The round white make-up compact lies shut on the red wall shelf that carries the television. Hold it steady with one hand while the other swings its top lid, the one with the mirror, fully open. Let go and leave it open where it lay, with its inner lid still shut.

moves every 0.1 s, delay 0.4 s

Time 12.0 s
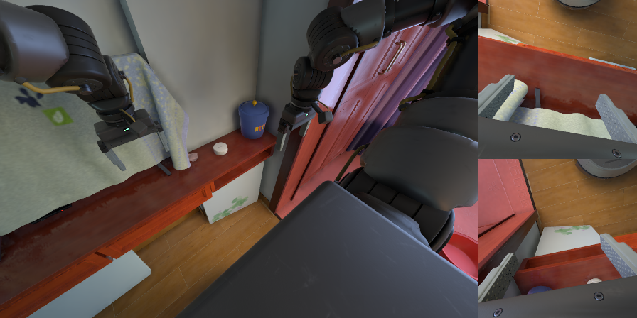C547 R546591354500600500422500438110e598495332 L435585328500600500422500438110e427494264

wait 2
R501500501500501501500
R504501502500503501500
R506501504501504502500
R508502505501506503500
R510503506501508504500
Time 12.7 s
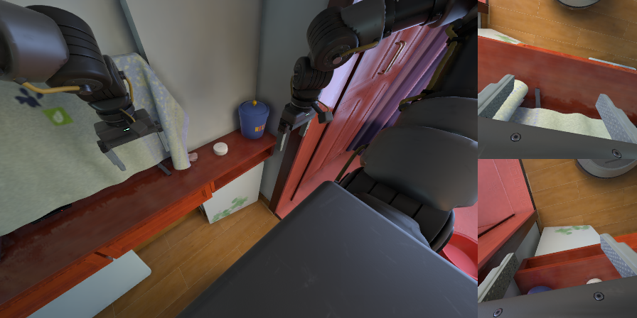C547 R546591354500600500422500438110e598495332 L435585328500600500422500438110e427494264

R513506507501509505500e522515493
R513508508501510506500
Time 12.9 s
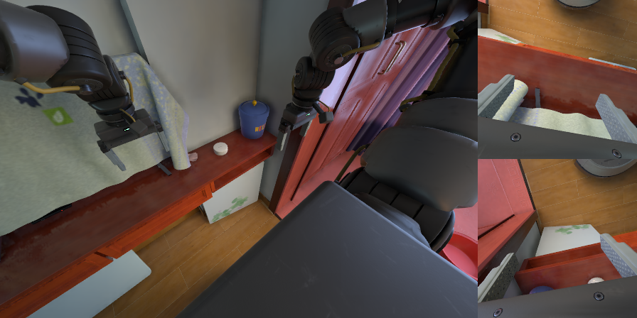C547 R546592355499600500421499439110e599495331 L435585329500600500422500438110e427494264

R513510508500511507500
R512513507499511507500
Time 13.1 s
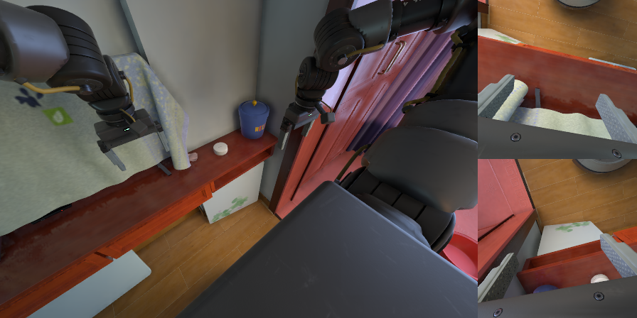C547 R548592356496600501418498443110e602497331 L435585329500600500422500438110e427494264

R510517506499511507500e525533496
R507521506498511508500e524538498
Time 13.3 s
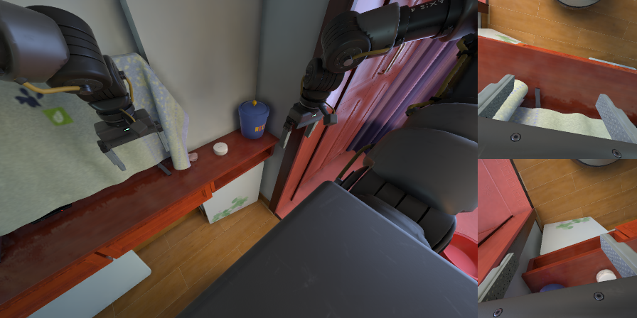C547 R551594358492600502414494449110e606501329 L435585329500600500422500438110e427494264

R504524505497511508500e521543501
R499526504497510508500e516543503
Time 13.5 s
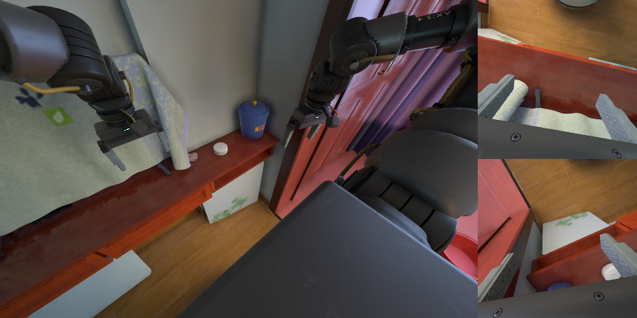C547 R554596360487599502411490456110e612505328 L435585329500600500422500438110e427494264

R493529503496509508500e511547507
R487530502495507507500e506547511
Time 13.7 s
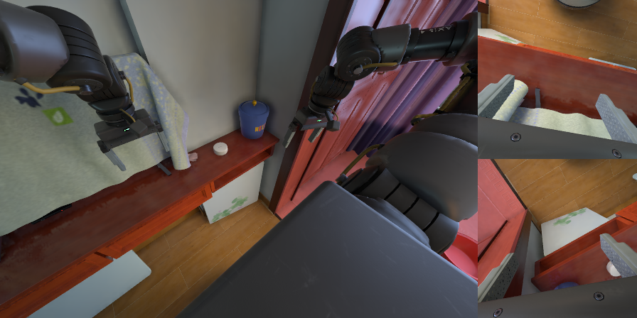C547 R555599361482598503408484463110e617512327 L435585329500600500422500438110e427494264

R481531502495504506500e501547515
R475530502496502505500e493545519
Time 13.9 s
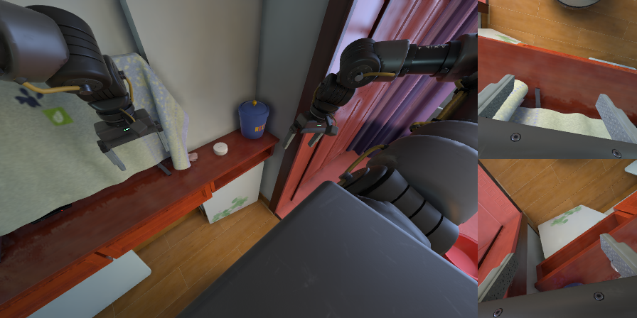C547 R556605362476597502407478471110e621520327 L435585329500600500422500438110e427494264

R469529501496501504500e487541523
R465526500496499503500
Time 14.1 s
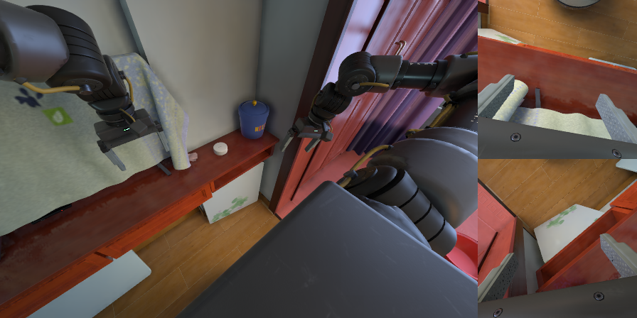C547 R554611363471596500407472477110e624530328 L435585329500600500422500438110e427494264

R464523501497497502500e477534527
R462519502498496500500e471529529
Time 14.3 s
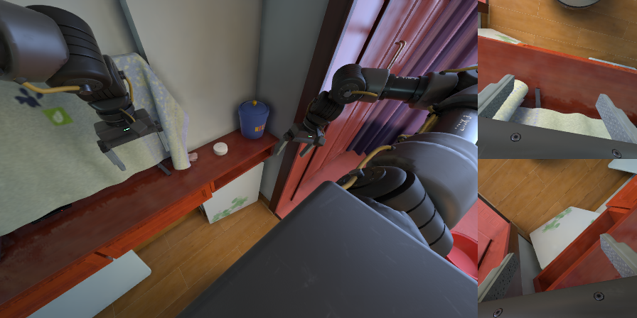C547 R551615363468595498407468480110e624539331 L435585329500600500422500438110e427494264

R461515503500495498500e466518530
R463510504502494497500e464509529
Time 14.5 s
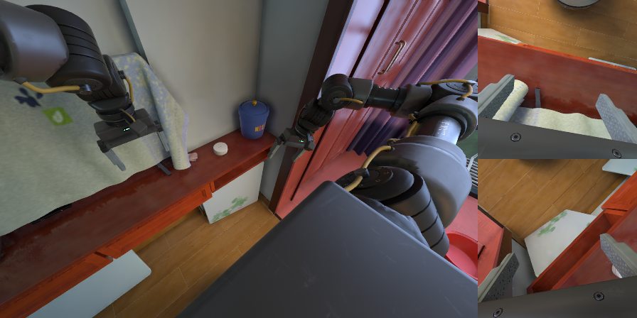C547 R544623363464593495409464482110e622548335 L435585329500600500422500438110e427494264

R465507505503493496500e462502528
R469504507504493495500e463496525
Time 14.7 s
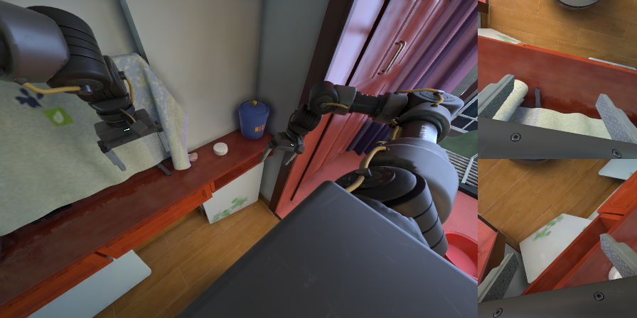C547 R536628363463593491409462481110e617556341 L435585329500600500422500438110e427494264

R472500510506493494500e461492524
R476497511507493493500e462488521
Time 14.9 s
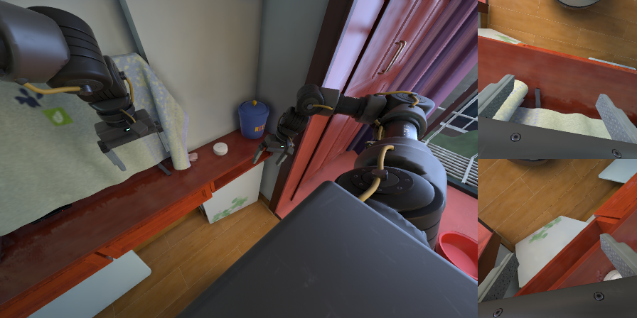C547 R528631364465593490410464477110e610560347 L435585328500600500422500438110e427494264

R479494512508494493500e464484519
R483492514508495493500e468481515
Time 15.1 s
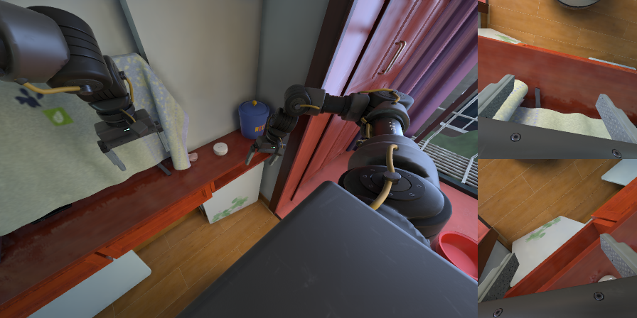C547 R521632365468594491410467472110e602561353 L435585329500600500422500438110e427494264

R487490515508496493500e472481512
R490489515509496493500e474479509
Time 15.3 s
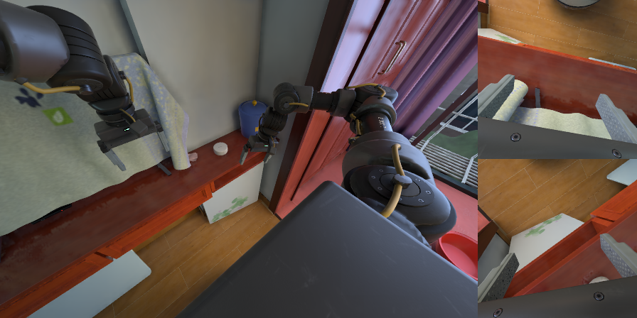C547 R517632367472596492410471467110e595559358 L435585329500600500422500438110e427494264

R492489515509496494500e477479506
R494489514507497495500e480481504
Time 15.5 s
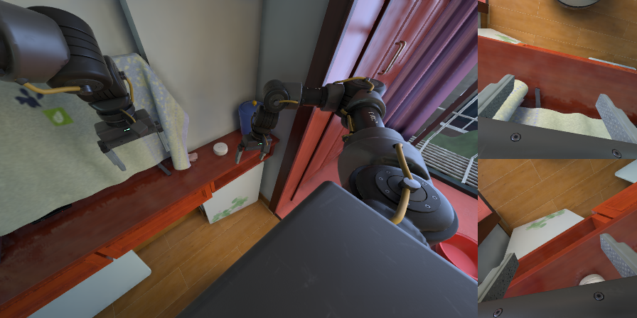C547 R511631370478598498411479461110e587556361 L435585328500600500422500438110e427493264

R496489512506498496500e484485503
R497491510506499496500e487488503
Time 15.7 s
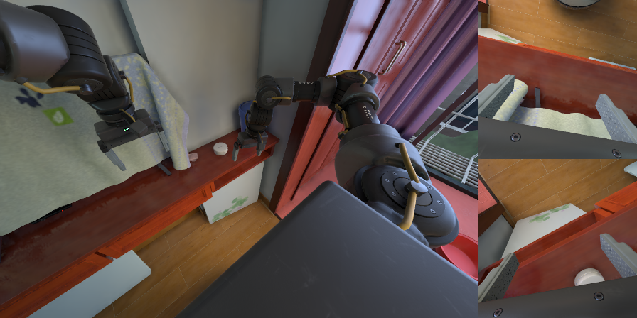C547 R509629373483598503411486457110e581552364 L435585329500600500422500438110e427494264

R498495507504499497500e490490501
R499497504502500498500
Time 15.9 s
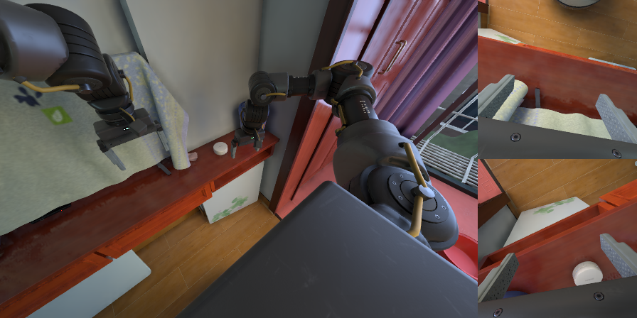C547 R508625376487599508412492454110e576547365 L435584329500600500422500438110e427493264

hold
R500498500
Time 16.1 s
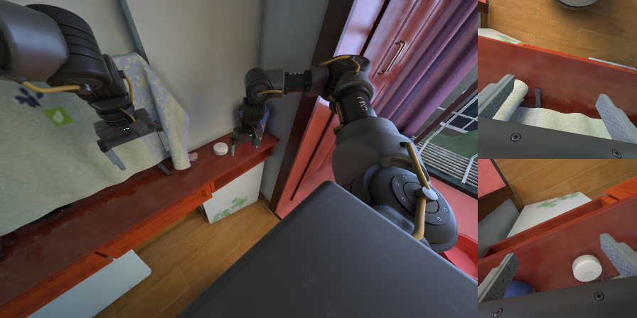C547 R507625378489599511412495453110e573544366 L435585329500600500422500438110e427493264

hold
hold
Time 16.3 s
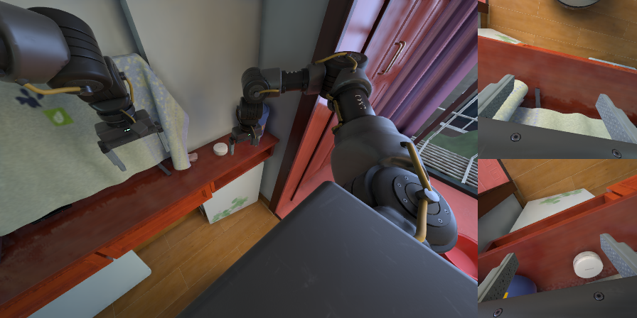C547 R506623380491599515412499452110e571542366 L435585328500600500422500438110e427493264

R493502505e492497502 L503505502504488502500
R486505510499499499500e483493503 L508510504508475504500
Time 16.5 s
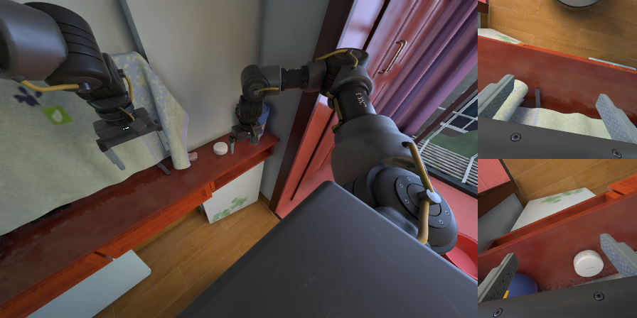C547 R506622380492599515412500452110e570541366 L435584329500600500422500438110e427493264

R480507516498499499500e473495504 L513516506514462504500
R476509519497500498500e468499504 L515520508519453501500
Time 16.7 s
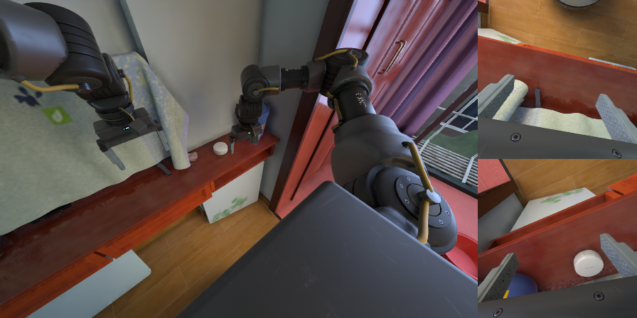C547 R506622380492599515412500452110e570541366 L435584329500600500422500438110e427493264

R473510521497500498500 L517520510522449497500
R473512521497500498500 L517521510524449492500
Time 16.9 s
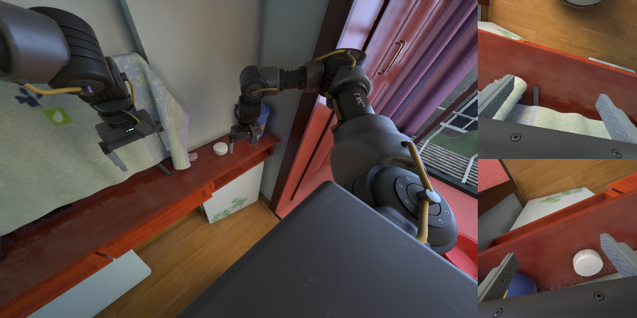C547 R505623381492599515412500453110e569541366 L435586329499600502425500433110e426494264

R474512521497499499500 L517521511525450487500
R475512520497499499500 L517520511525452482500e491520512
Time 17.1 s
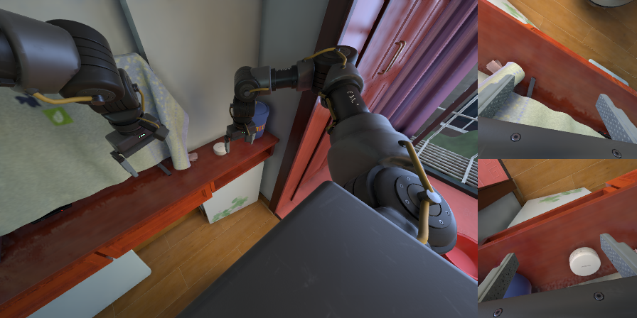C547 R502625384493599513412500452110e564540367 L438589330494599509445505417110e425495265

R474513520497500499500 L517520511524454477500e491524513
R475513519498500498500 L516519511523456474500e491527513
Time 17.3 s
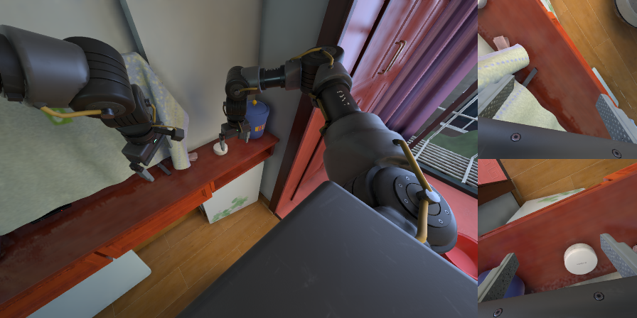C547 R495627389495599510412500452110e556540368 L442594333489596525487524404110e423497266

R479513516498500498500 L516520511523457470500e489534514
R484509512 L516519511522459467500e490536514
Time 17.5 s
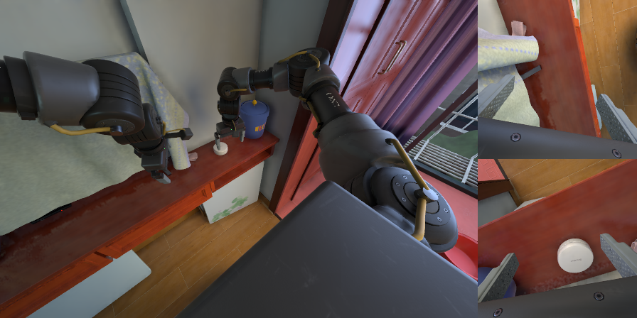C547 R491629393496600508413500452110e549542368 L445597334487593535513536408110e421501268

R492505506 L515519511520461464500e488539512
L516519511519463461500e488542511
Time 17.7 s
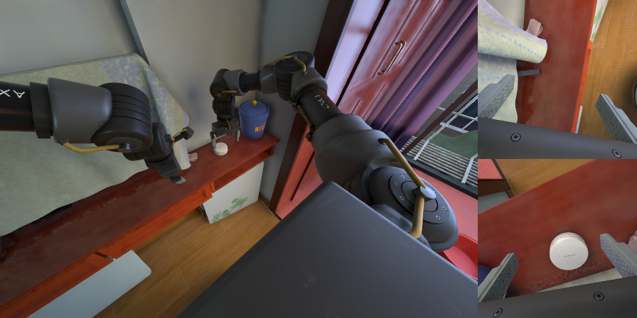C547 R485632397496600506413499451110e540544368 L448602337488588546548546425110e419506270

R500499500500500500500 L515519511518465459500
L514519511517467458500
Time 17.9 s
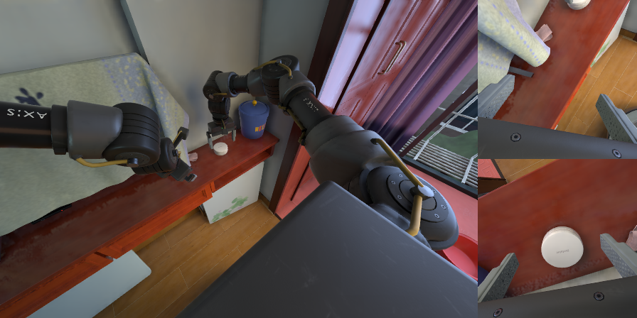C547 R480635401498600503413500451110e531546367 L452607340490580559582540460110e417513273

L513520511516468455500
R500500500 L513519511515470453500e480561497
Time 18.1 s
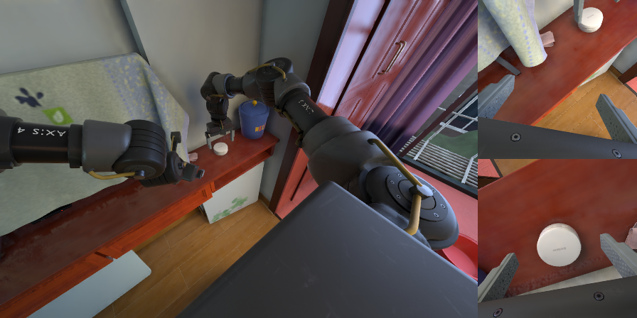C547 R479636402498600503413500451110e528547366 L455610341492575566595526482110e415521276

L512518511513472452500e480559492
L512518511512473451500e486553491
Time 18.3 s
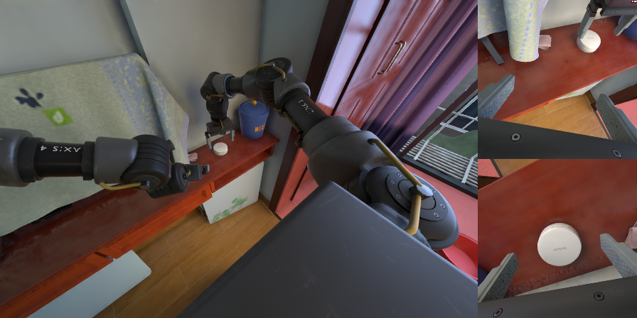C547 R479636402498600503413500451110e527547366 L458614344495568573600498508110e412530278

L512519511512474451500e493544494
L511519512511476450500
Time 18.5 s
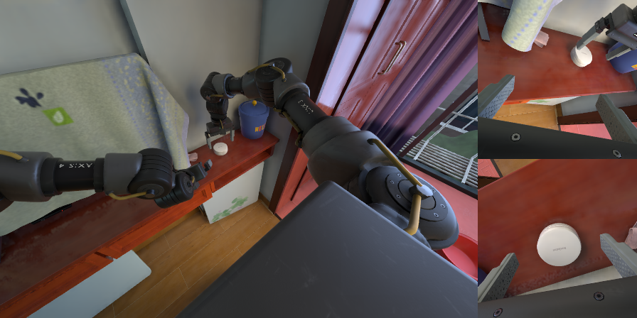C547 R479636402498600503413500451110e527547366 L461619347498558581585458532110e408542279

L511519512511479449500
L511518512511480448500
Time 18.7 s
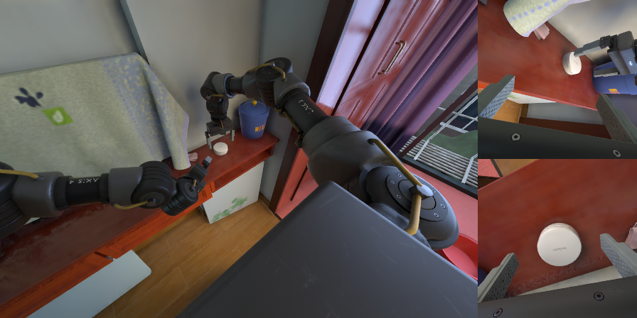C547 R479636402498600503413500451110e527547366 L464622349500551586558430542110e404554277

L511518512510482447500
L511518512509484447500e518557488
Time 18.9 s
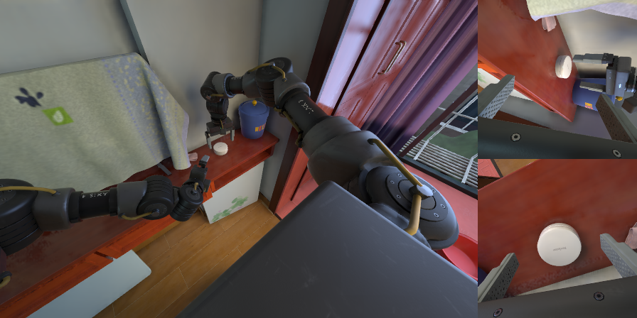C547 R479636402498600503413500451110e528547366 L466626351500546589531415543110e403565276

L509519513509484446500e521563482
L508519512509485447500e525560479
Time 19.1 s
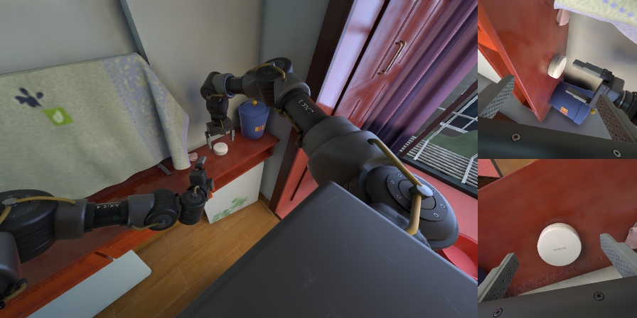C547 R479636402498600503413500451110e527547366 L468630353501539592492408539110e404572275

L508516512508488452500e526550480
L508514510506491460500e524540482
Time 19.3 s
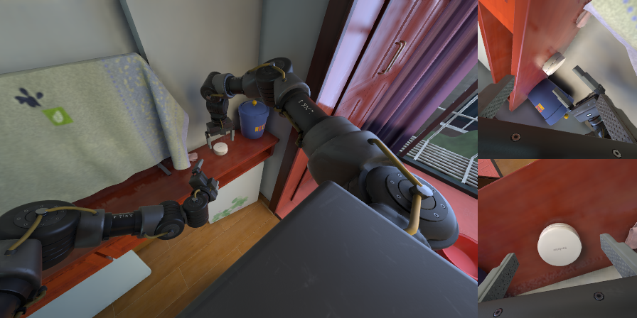C547 R479636402498600503413500451110e527547366 L470635356501531595445421526110e408581275

L506509507504494471500e518526487
L503506505503497481500e512515492
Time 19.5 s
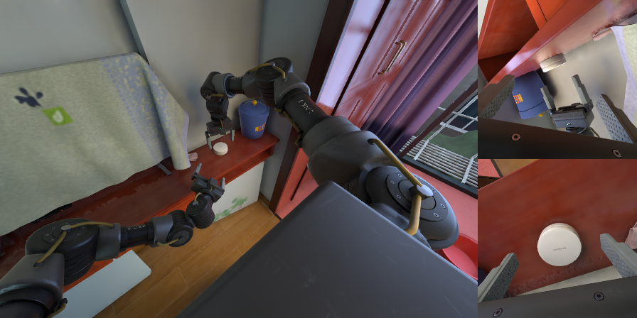C547 R479636402498600503413500451110e528547366 L472639359500525597416447514110e412594271

L501502503502499491500
hold
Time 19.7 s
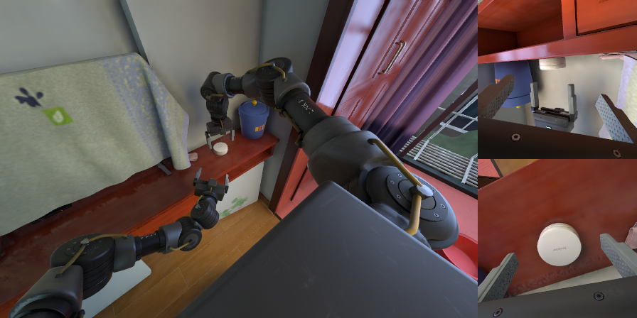C547 R479636402498600503413500451110e527547366 L473643361499521598403477504110e417605267

hold
hold
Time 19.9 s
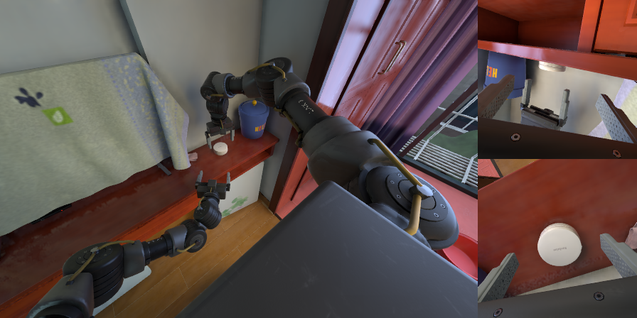C547 R479636402498600503413500451110e527547366 L474645362499519598400492500110e421611264

hold
L501499500
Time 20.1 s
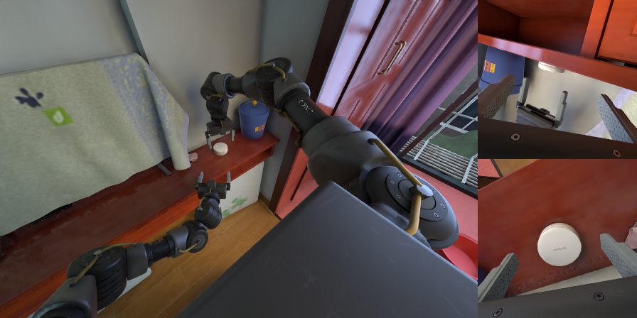C547 R479636402498600503413500451110e527547366 L474646363499518598400500499110e423613263

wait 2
L500499500
hold
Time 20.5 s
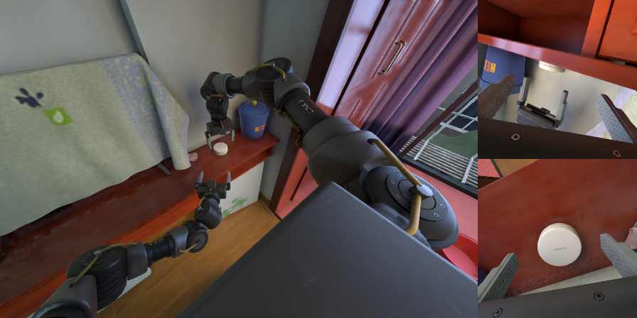C547 R479636402498600503413500451110e527547366 L475646363499518598400500499110e423612263

hold
R496507507499500500494
R493515513498500499480
R492522514
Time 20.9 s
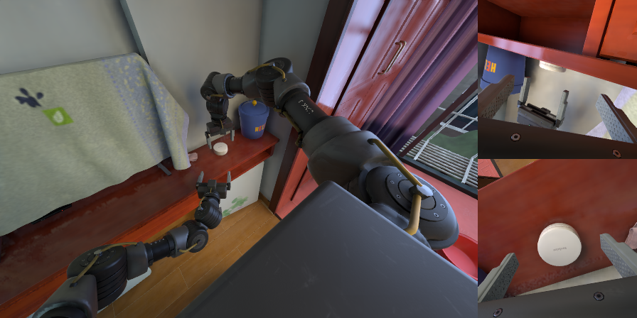C547 R479636402498600503413500451110e527547366 L475645363499518598400500499110e423612263

R494524510499499499500
R498522505
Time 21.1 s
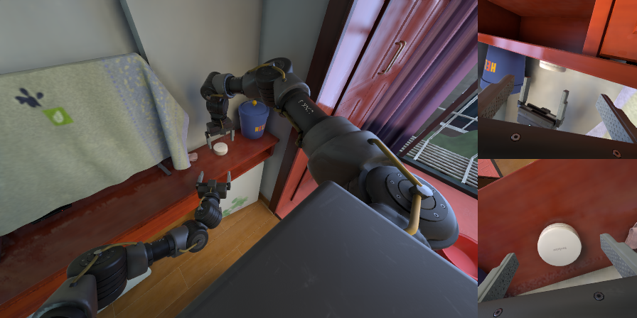C547 R479636402498600503413500451110e527547366 L475645363499518598400500499110e423612263

R499515502
R500508500500500500500
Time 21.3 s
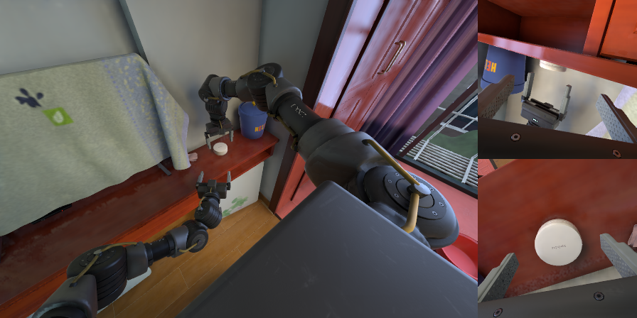C547 R477640405499600501413500451110e522550365 L475645363499518598400500499110e423612263

hold
hold
